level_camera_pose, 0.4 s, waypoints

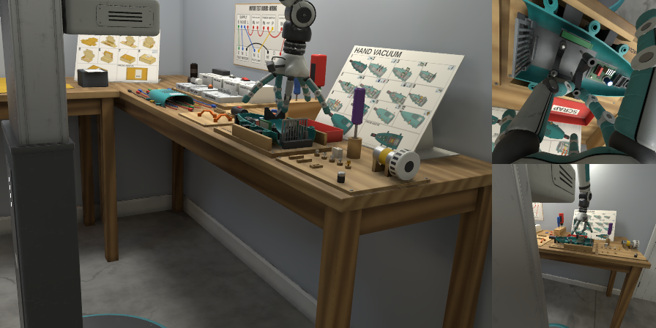R 117 227 1407, -9 99 7, 4 -7 100, 79, tips 0 -11 145, 110 -36 130, 8 12 148, -69 95 130, -111 -36 129. Base. Camera 1179, 1 27 96, 100 -4 0
R529557602491599507504493600079t500500500i500500500m500500500r500500500l500500500 B500500500

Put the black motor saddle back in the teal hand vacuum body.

R529558602491599507504493600064t500504499i501500499m498494497l499500499
